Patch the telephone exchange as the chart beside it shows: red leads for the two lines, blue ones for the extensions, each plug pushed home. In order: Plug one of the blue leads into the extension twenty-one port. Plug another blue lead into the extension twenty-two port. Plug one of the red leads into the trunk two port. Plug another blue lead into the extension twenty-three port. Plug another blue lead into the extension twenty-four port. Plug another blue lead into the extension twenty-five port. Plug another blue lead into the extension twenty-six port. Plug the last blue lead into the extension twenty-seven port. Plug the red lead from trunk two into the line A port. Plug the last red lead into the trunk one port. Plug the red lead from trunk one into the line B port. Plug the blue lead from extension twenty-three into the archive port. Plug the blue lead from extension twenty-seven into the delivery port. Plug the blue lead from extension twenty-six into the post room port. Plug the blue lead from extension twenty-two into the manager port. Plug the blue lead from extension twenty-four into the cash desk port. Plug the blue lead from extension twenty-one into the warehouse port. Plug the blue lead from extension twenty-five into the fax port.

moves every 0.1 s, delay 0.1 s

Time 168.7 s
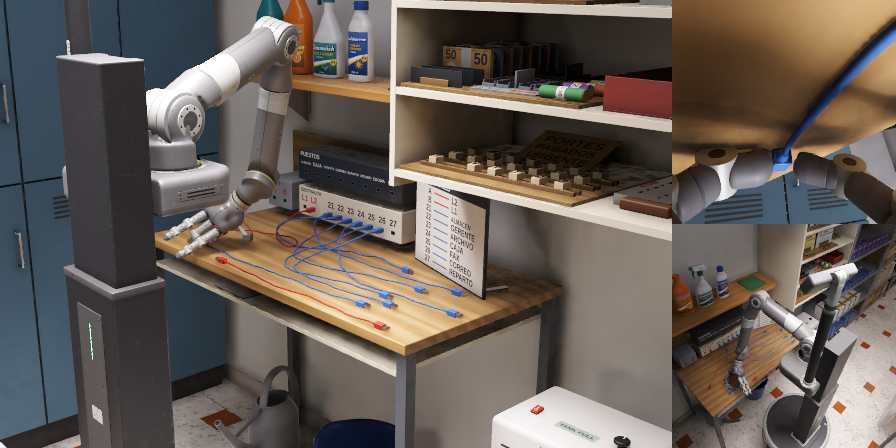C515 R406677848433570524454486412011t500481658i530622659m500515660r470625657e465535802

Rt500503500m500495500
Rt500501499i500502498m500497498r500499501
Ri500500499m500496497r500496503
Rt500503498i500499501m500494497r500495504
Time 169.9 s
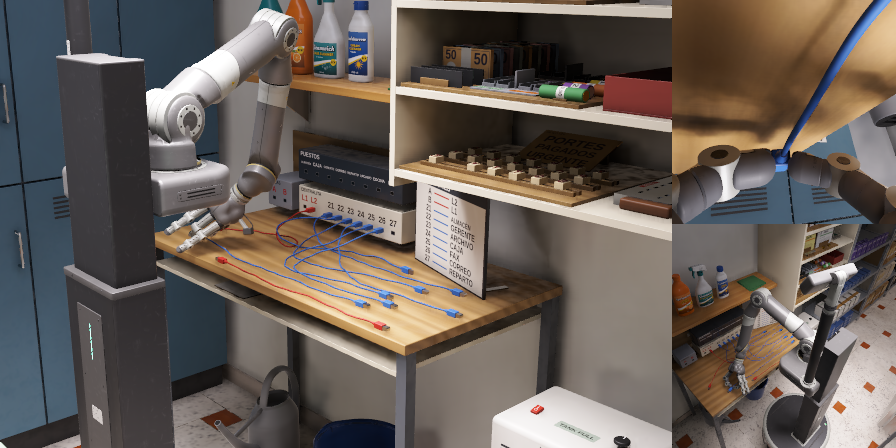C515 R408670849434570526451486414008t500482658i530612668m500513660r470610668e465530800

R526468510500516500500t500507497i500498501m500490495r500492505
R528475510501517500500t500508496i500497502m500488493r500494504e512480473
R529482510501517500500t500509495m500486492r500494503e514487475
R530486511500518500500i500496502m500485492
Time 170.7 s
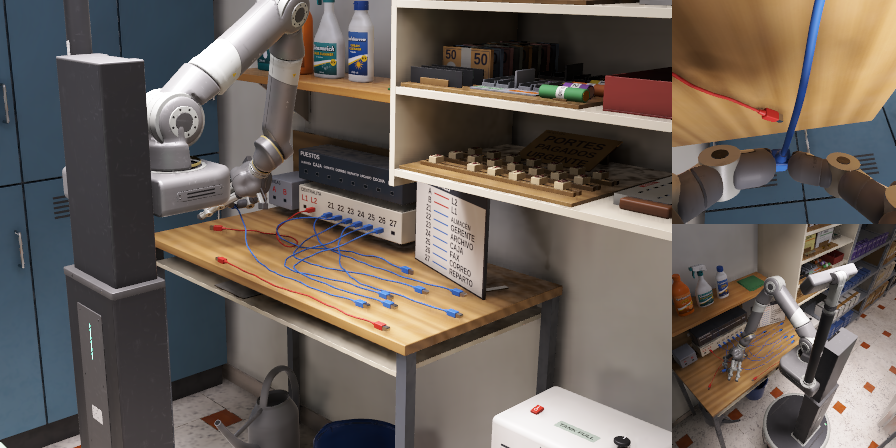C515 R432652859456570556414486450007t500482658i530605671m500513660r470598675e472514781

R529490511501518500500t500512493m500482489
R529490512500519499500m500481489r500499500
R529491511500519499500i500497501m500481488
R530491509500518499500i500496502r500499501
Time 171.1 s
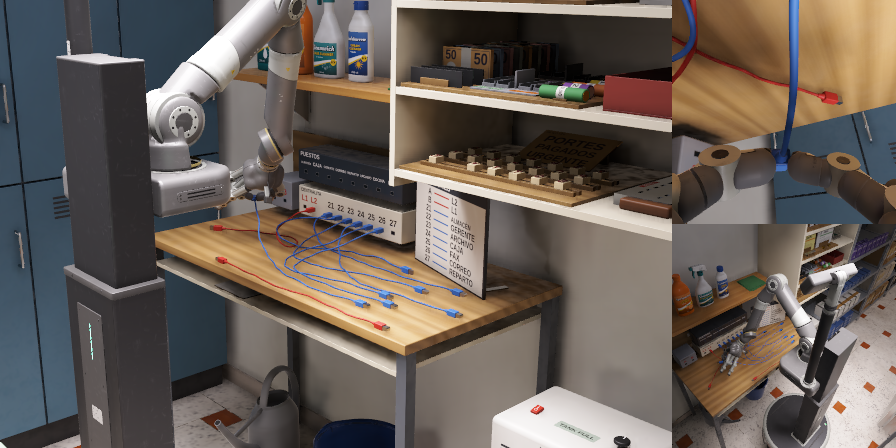C515 R446648864474570566404487476007t500482658i530599674m500513660r470596676e471510778

R532492504500518499500
R535493498501518499500
R538496489501518499500
R541499481500517499500
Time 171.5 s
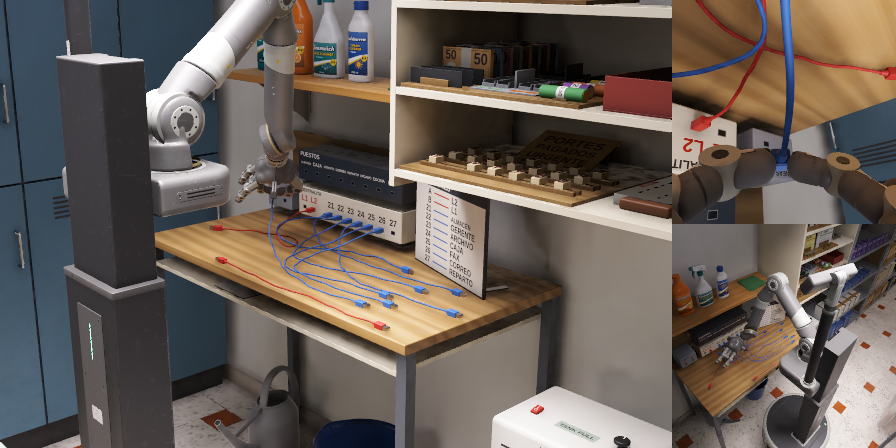C515 R461645865493570571401487503007t500482658i530596676m500513660r470595676e465505779

R541502473500516499500
R540504468500514499500
R538505466500512500500
R538505466500512500500t500511493i500499500m500483490r500499500
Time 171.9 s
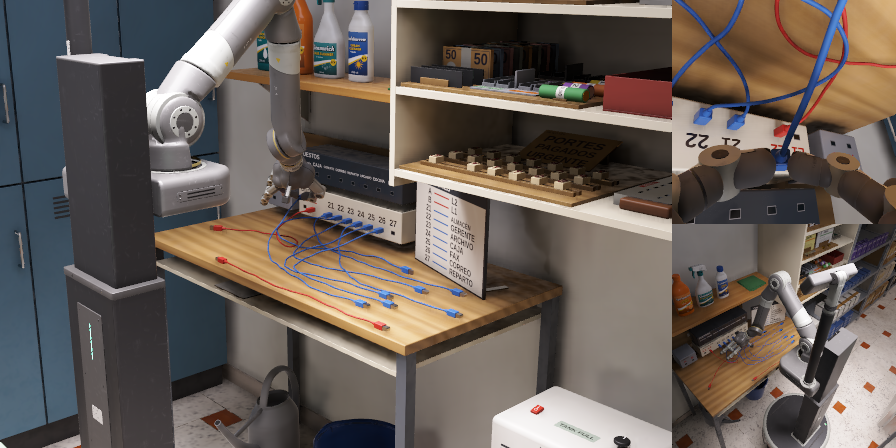C515 R479646853510570571404488526007t500482658i530595676m500513660r470595676e466503775

R538506466500512499500t500508495i500498500m500489494r500498500
R537506466500512499500t500506496m500491495
R537506466500512500500
R538505466500512500500i500501500r500501500
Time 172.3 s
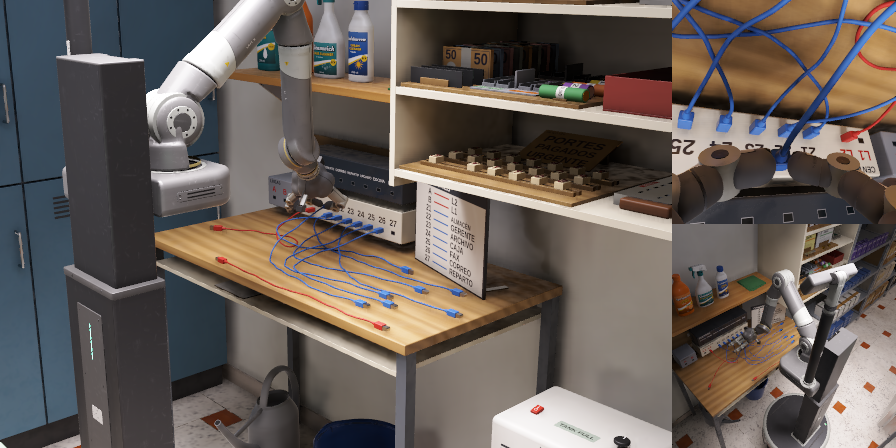C515 R497649838523570568410488543007t500482658i530593677m500513661r470593677e471504770

R539505467499512499500e513503486
R539506468499512499500e513505486
R540511471500511500500e515510491
R540516478500510500500e517516496
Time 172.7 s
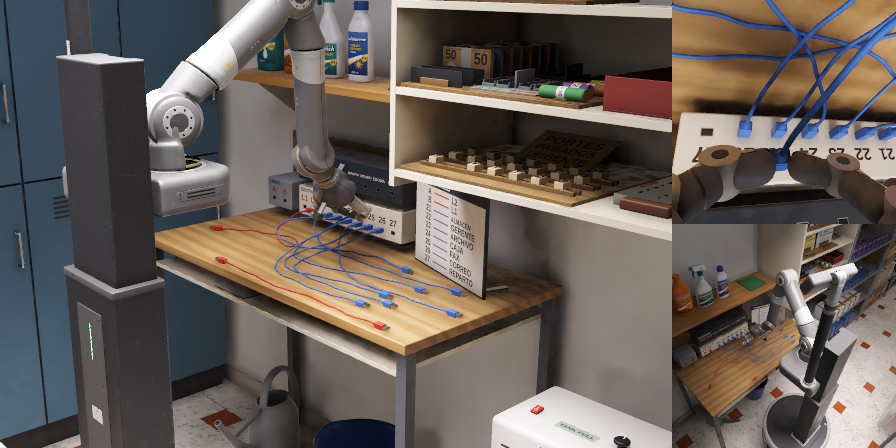C515 R516652822536570562420488559007t500482658i530594676m500513661r470594677e479507763

R537521491500508499500
R530525502500505499500t500507496m500490495
R521522507t500508495m500488493
R513515508499501500500t500509494m500486492
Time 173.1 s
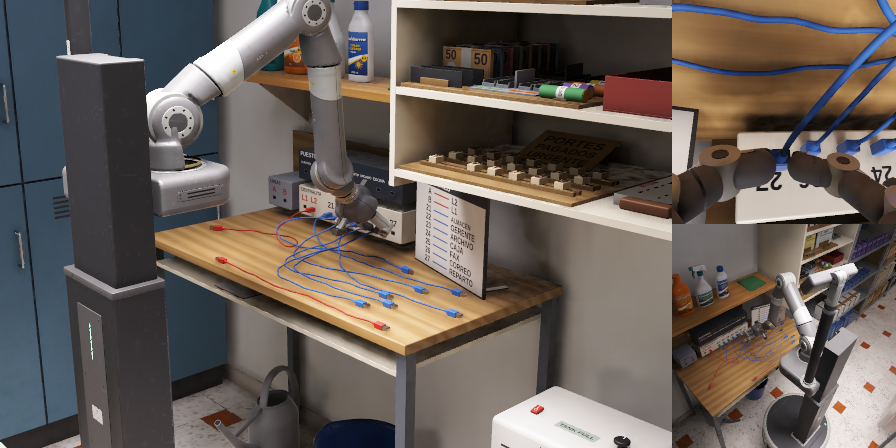C515 R529661820541570559425488566007t500482658i530594676m500513661r470594677e485515764

R506507505t500511494m500483490
Rt500512494m500482489
Rt500513493m500480488
hold
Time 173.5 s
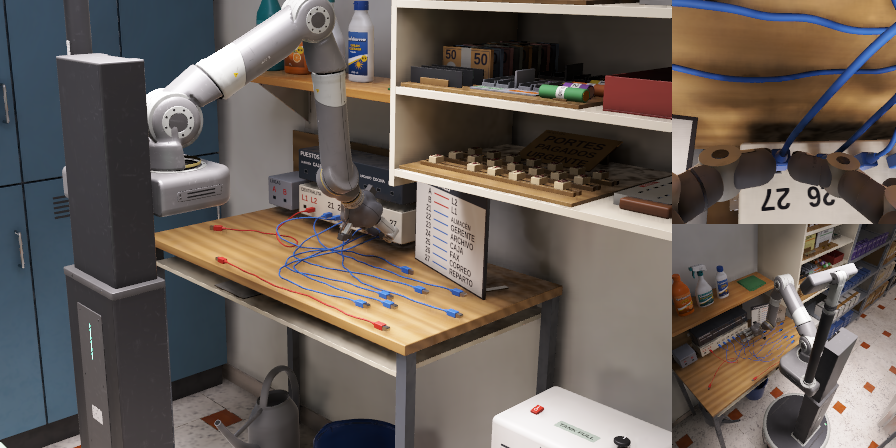C515 R532664822541570558426489566007t500482659i530595676m500513661r470594677e487519766

hold
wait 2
R500500501t500512493m500481489
Rt500509495i500498501m500487493r500499500
Rt500508496i500499500m500488494
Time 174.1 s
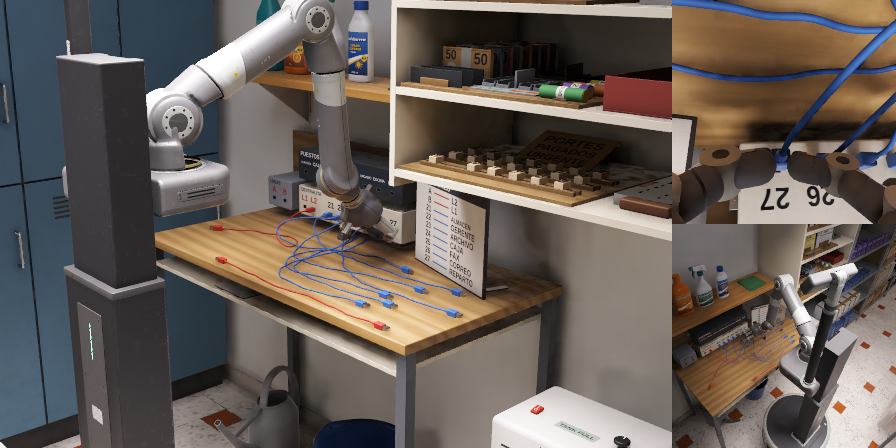C515 R532664822541570558426489566007t500482659i530595676m500513661r470594677e487519766

Rt500509495m500486492r500501500
Rt500510494m500484491
R502500501t500512493m500482489
R504500502500501500500t500513492m500480487
R505500503t500514492m500479487
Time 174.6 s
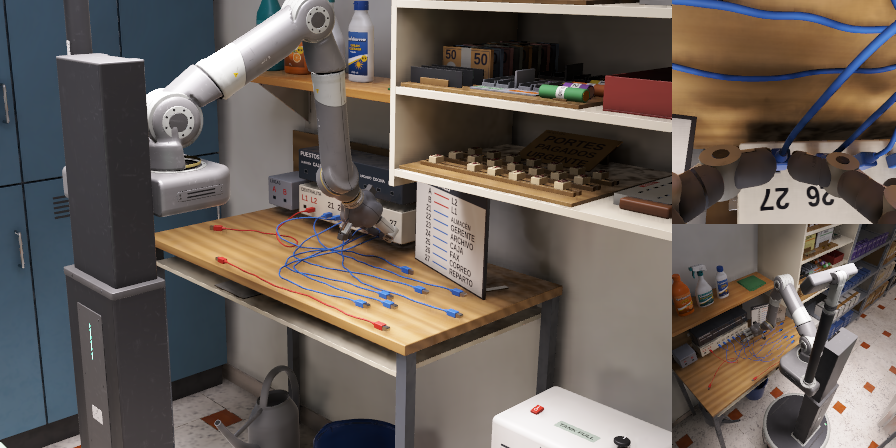C515 R532664822541570558426489566007t500482659i530595676m500513661r470595677e487519766

R504499504500501499500
R504499504
R505500504
R505500504
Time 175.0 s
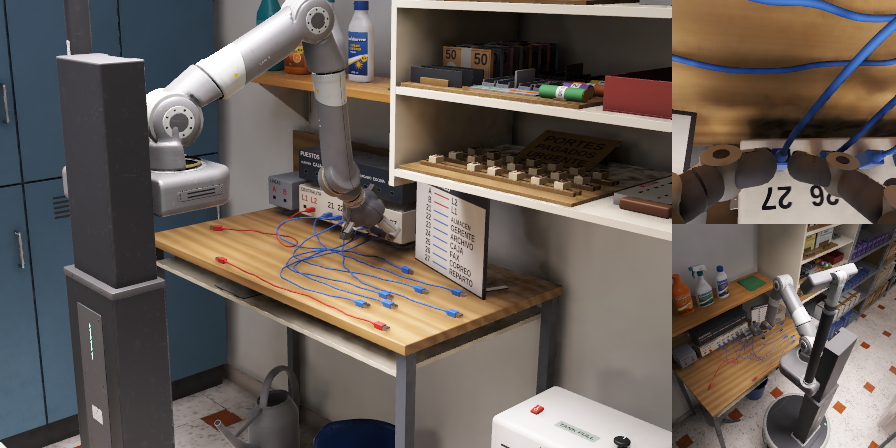C515 R534664823542570557426490567007t500482659i530595676m500513661r470595677e486520767

hold
hold
hold
R504499504
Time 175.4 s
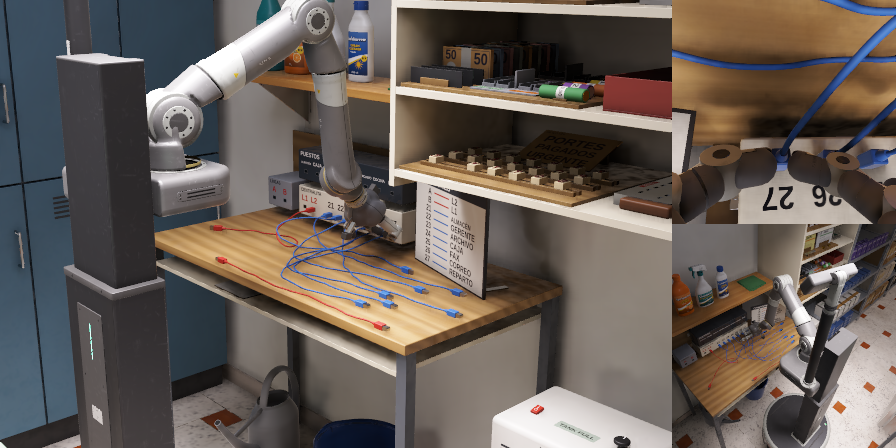C515 R534664824542570557426490567007t500483659i530595676m500513661r470595677e487520767

R506500506
R508500507
R510499509
R511499510
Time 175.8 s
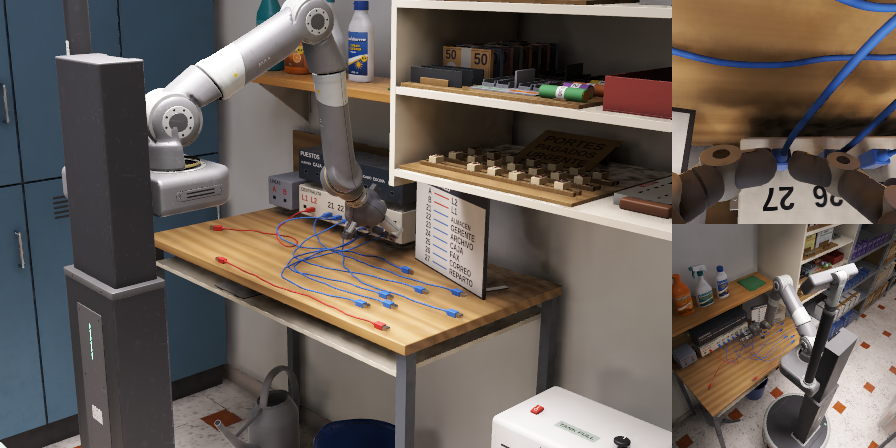C515 R535664825542570557426490567007t500483659i530595676m500513661r470595677e487521768

R510499509
hold
R510499509
hold
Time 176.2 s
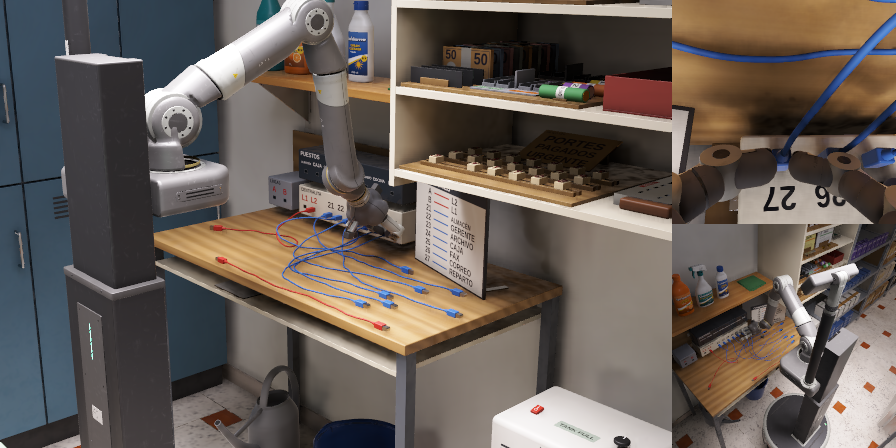C515 R536664825542571557426490567007t500483658i530595676m500513661r470595677e487521768

R510499509
R509499508502501500500
R506499505504501503500
R502499501507500505500
R501499500508500506500
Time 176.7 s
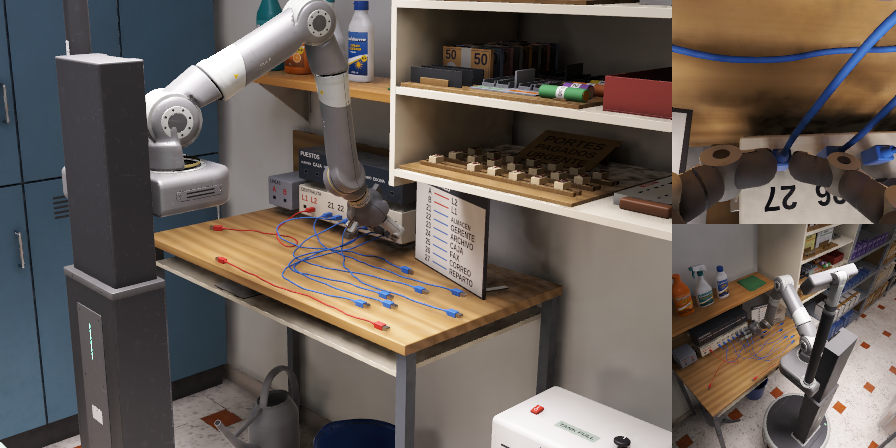C515 R536664825540570559427486566007t500483659i530595676m500513661r470595677e488521766

R502500500508500507500i500500501
R502500501508501507500t500509494i500507497m500485490r500508496
R502500501507501506500t500500498i500517491m500498496r500520488
R502500501505500504500t500494499i500522486m500507498r500521487
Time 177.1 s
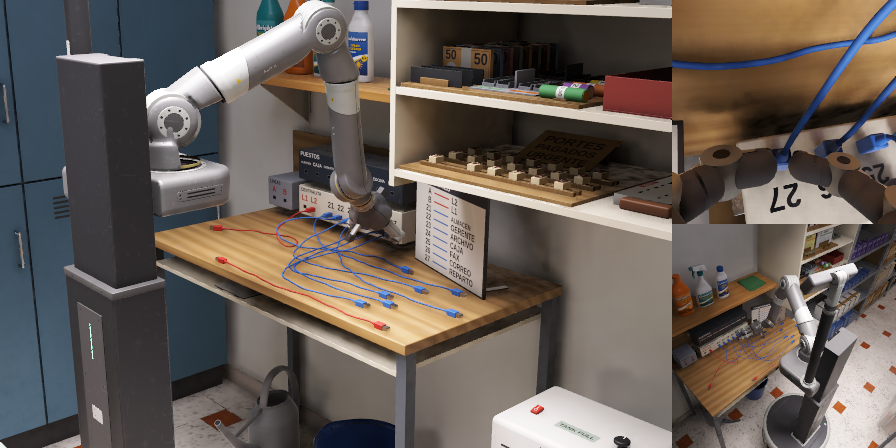C515 R536664825534567566428473564007t500483658i530600674m500513662r470599675e494524756

Rt500493500i500521485m500508499r500516489
R499500499m500509500r500514489
R497499497i500508494m500504500
R492493493t500499500m500501500
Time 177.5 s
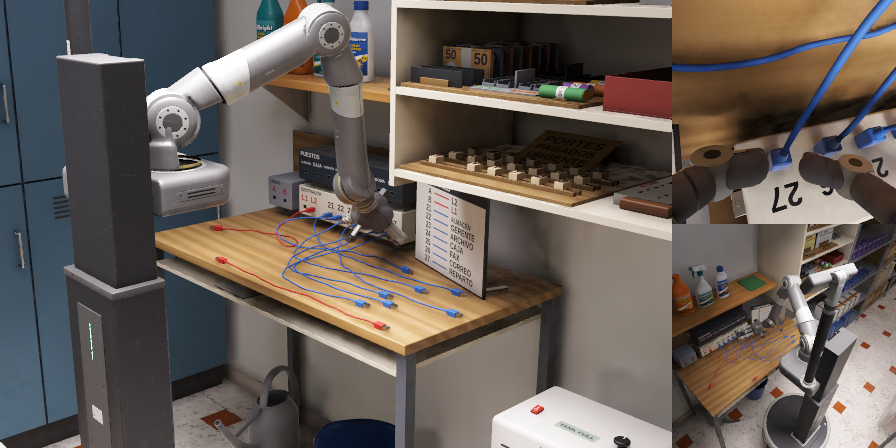C515 R536664825532565569429469563022t500477658i530623658m500522660r470622659e496525752

R485486488
R474480484499497500500e489477488
R465478485499494499500e487475486
R460483491499489499500e488480491
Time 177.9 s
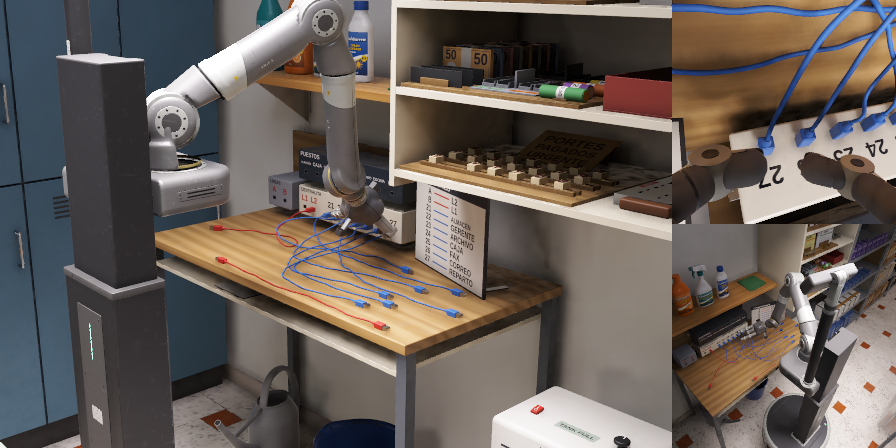C515 R525656819530566569426470561022t500476658i530624658m500522660r470624657e491515748

R458491499498484498500
R458496505498482498500
R459498507499481498500
R461498507499481498500
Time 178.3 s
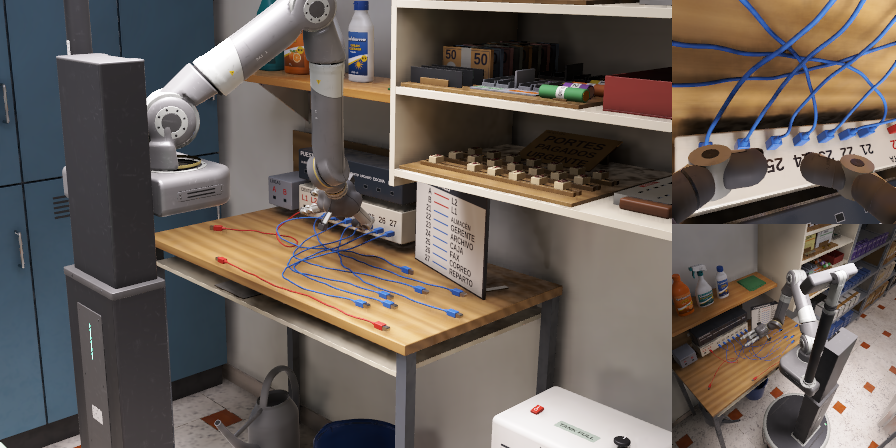C515 R509653819517567573414474544022t500476658i530624658m500522660r470624657e488511748

R461498508499481498500
R461498509499481498500
R460499508499481497500
R461499507499481497500
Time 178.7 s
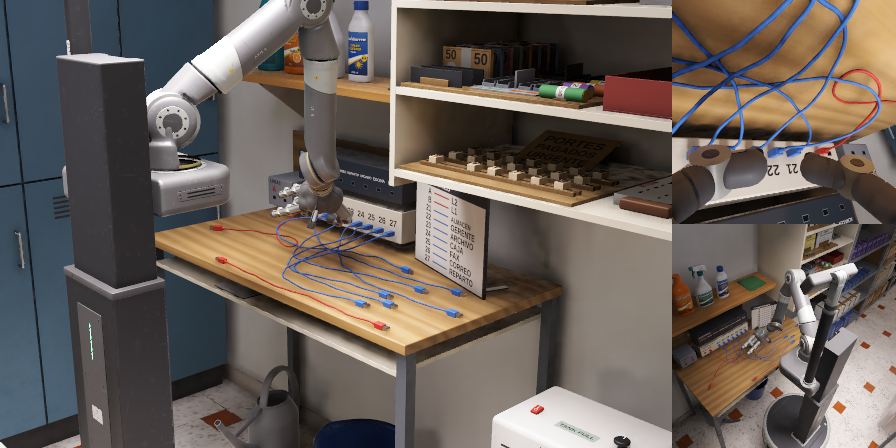C515 R491652822499568574404478518022t500476658i530624658m500522660r470624657e486509750

R461498508499482498500
R462498509499482498500
R463499510500482498500
R466500512500482498500
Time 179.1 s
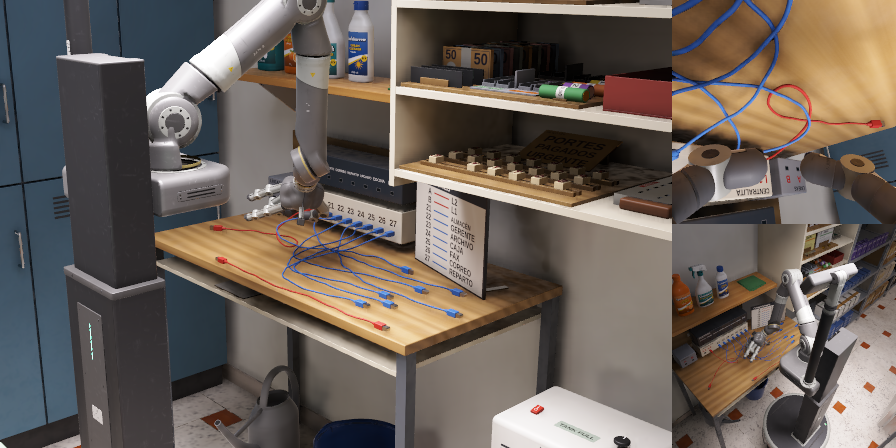C515 R474652826482569570402483491022t500476658i530624658m500522660r470624657e482508756

R468501514500482498500
R470502516500481499500
R473503518500481499500
R477503520500482499500
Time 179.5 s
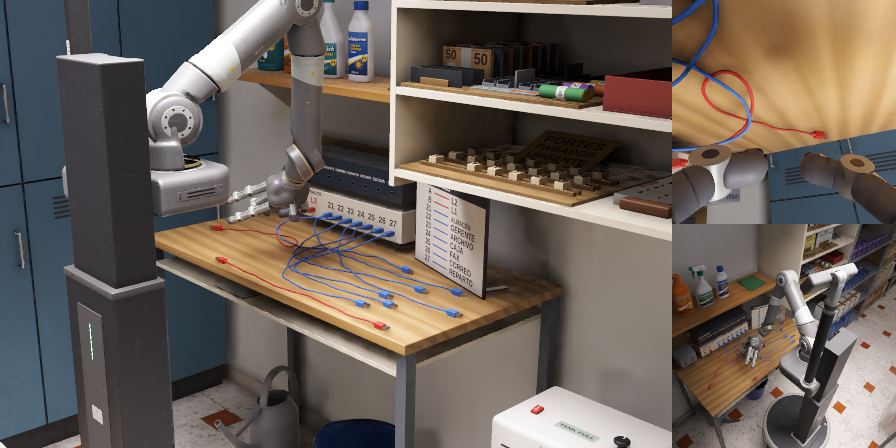C515 R458653833463569562409486460022t500476658i530624658m500522660r470624657e479509765

R478504523500482499500
R480505526500482500500
R483506527500482500500
R485507528500482500500
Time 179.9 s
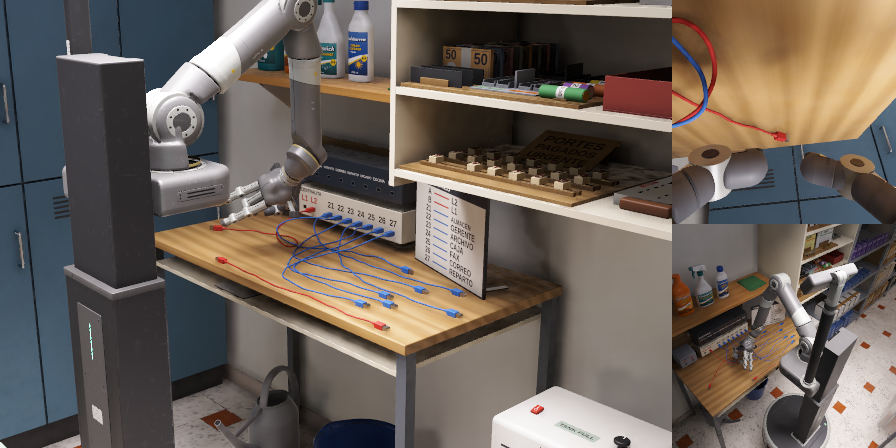C515 R450654842449569551421487440022t500476658i530624658m500522660r470624657e477512774

R485507530500482500500
R485507531500482501500
R486507531500482501500
R487507531500482500500
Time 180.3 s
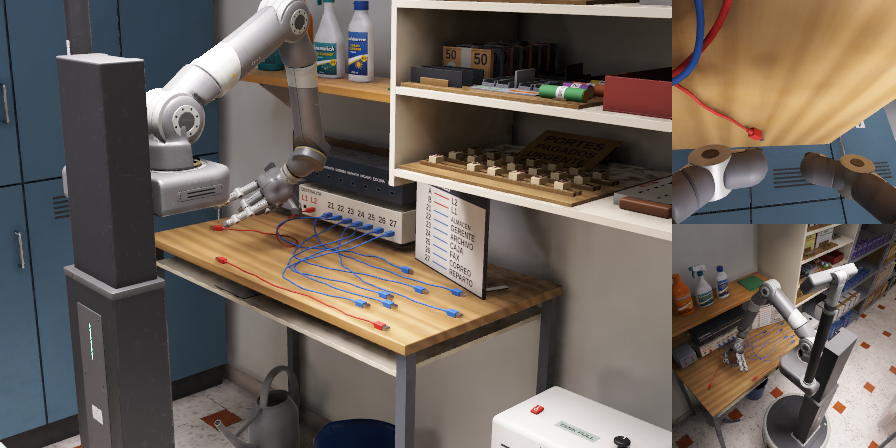C515 R442658856435569532444486418022t500476658i530624658m500522660r470624657e471523791

R486507531500482500500
R485508531500482500500
R485508532500482500500
R482509534500482500500
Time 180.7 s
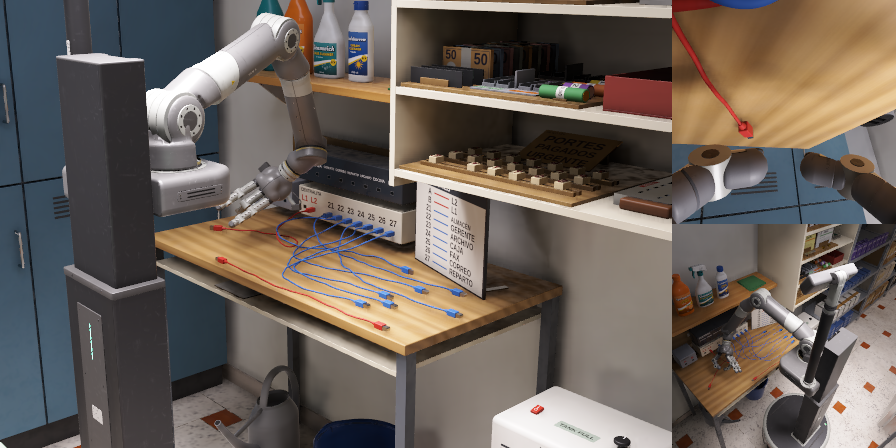C515 R436661868429569515467486407022t500476658i530624658m500522660r470624657e466532801

R477510534500483500500
R472512530500488500500
R470513525501492500500
R475511518
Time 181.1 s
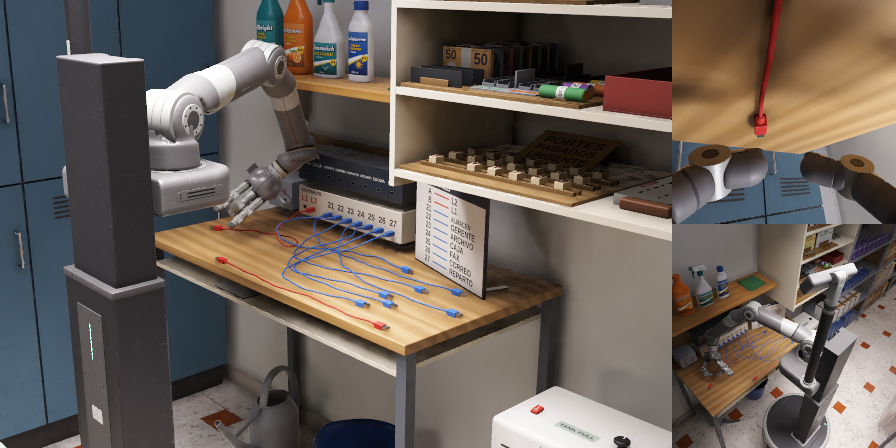C515 R423667883427569497491485402022t500476658i530624658m500522660r470624657e455552814

R483508511
R492504505
R497501501
hold
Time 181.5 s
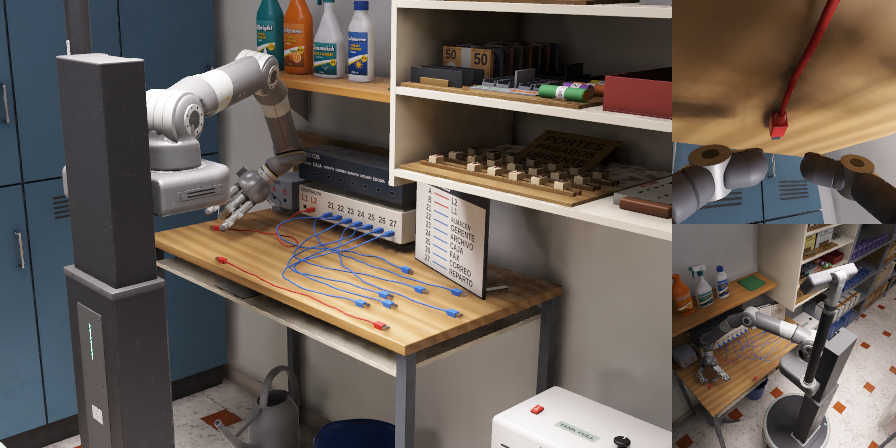C515 R419669886427569497491486401022t500476658i530624658m500522660r470624657e452556816

R501499500500500500500
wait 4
R500500499
hold
hold
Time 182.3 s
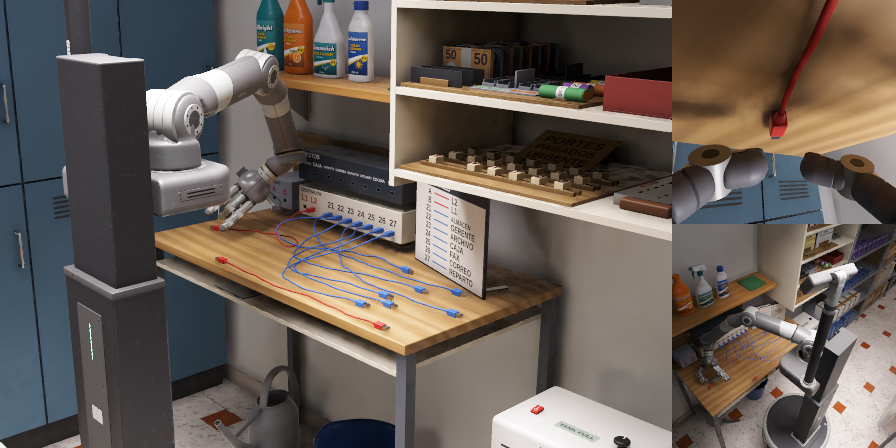C515 R419669885427569497491486401022t500476658i530624658m500522660r470624657e452555816

hold
R498509499500499499500
R497518499500498498500
R498519499
R500514500
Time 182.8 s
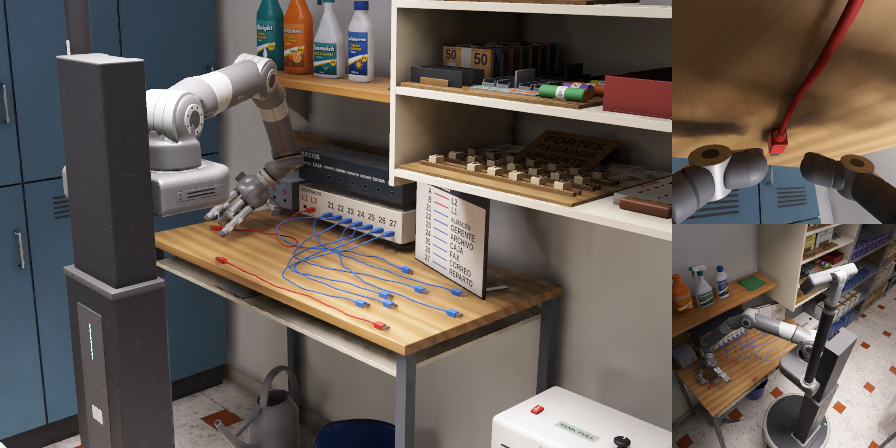C515 R418674885429570495492486401022t500476658i530624658m500522660r470624657e451558817

R500507499
hold
hold
Rt500505500m500496500
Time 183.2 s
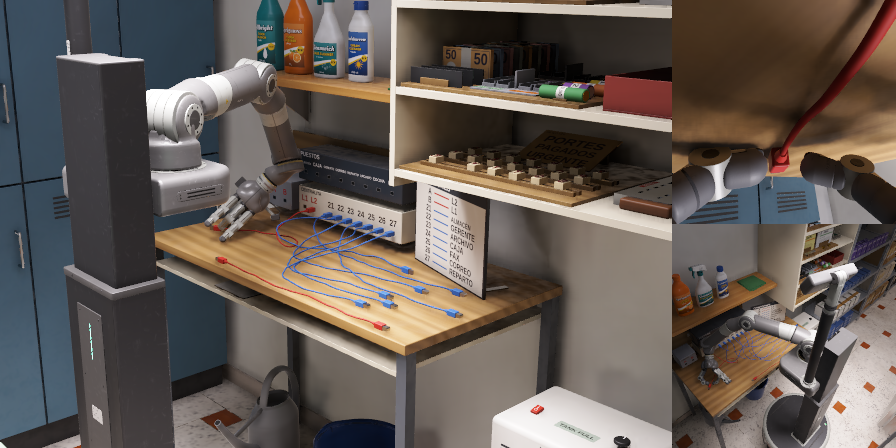C515 R418677885429570495492486401022t500476658i530624658m500522660r470624657e451561818

R500500500m500495500
Rt500505500
Rt500504500m500495500
Rm500495500
Rt500503500m500495500
